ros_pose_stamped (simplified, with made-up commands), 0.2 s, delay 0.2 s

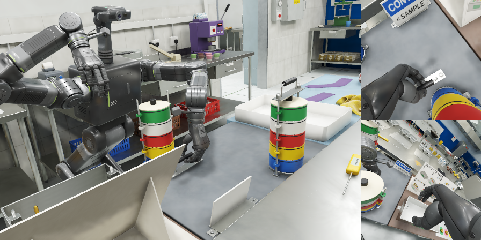R 351 -282 336, 0 0 -100, 96 -30 0, 47, tips 15 16 125, 23 77 125, 6 78 125, -10 40 66, -22 39 59. L 516 -87 54, -60 -8 -80, -80 14 59, 11, tips 15 -35 124, 23 -61 125, 6 -60 126, -10 -40 63, -21 -39 56. Base. Camera 1108 -821 542, -59 73 -34, 79 61 -9
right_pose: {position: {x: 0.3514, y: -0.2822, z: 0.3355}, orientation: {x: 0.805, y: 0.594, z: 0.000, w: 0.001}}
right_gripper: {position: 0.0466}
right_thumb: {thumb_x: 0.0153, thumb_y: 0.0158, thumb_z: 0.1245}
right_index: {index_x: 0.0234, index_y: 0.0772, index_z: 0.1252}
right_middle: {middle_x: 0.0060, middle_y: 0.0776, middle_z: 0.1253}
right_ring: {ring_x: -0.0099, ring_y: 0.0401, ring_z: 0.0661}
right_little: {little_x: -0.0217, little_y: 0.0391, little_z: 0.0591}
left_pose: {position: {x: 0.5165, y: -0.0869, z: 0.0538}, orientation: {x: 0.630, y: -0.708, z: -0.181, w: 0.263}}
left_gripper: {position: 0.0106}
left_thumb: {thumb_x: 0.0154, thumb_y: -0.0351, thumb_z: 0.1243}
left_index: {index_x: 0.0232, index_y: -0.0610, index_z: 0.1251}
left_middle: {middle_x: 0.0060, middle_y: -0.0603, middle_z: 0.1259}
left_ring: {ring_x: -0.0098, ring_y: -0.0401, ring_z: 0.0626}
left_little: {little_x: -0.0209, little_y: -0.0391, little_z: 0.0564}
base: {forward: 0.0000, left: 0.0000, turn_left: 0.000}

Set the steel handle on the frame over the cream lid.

right_pose: {position: {x: 0.3512, y: -0.2822, z: 0.3357}, orientation: {x: 0.805, y: 0.594, z: 0.001, w: 0.001}}
right_gripper: {position: 0.0470}
right_thumb: {thumb_x: 0.0153, thumb_y: 0.0160, thumb_z: 0.1245}
right_index: {index_x: 0.0234, index_y: 0.0773, index_z: 0.1251}
right_middle: {middle_x: 0.0059, middle_y: 0.0768, middle_z: 0.1252}
right_ring: {ring_x: -0.0100, ring_y: 0.0407, ring_z: 0.0656}
right_little: {little_x: -0.0212, little_y: 0.0393, little_z: 0.0587}
left_pose: {position: {x: 0.5181, y: -0.0786, z: 0.1345}, orientation: {x: 0.630, y: -0.708, z: -0.181, w: 0.263}}
left_gripper: {position: 0.0000}
left_thumb: {thumb_x: 0.0173, thumb_y: -0.0542, thumb_z: 0.1173}
left_index: {index_x: 0.0219, index_y: -0.0517, index_z: 0.1221}
left_middle: {middle_x: 0.0055, middle_y: -0.0493, middle_z: 0.1213}
left_ring: {ring_x: -0.0097, ring_y: -0.0409, ring_z: 0.0577}
left_little: {little_x: -0.0206, little_y: -0.0391, little_z: 0.0527}
base: {forward: 0.0000, left: 0.0001, turn_left: 0.000}
